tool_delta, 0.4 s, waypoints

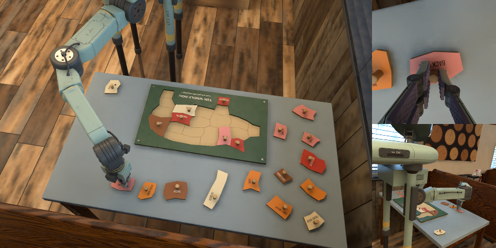R -228 1036 379, 0 100 0, -93 0 36, 12. Base. Camera 1069, 0 86 51, 100 0 0

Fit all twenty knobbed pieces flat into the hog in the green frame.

R488494458500500512496 B500500500
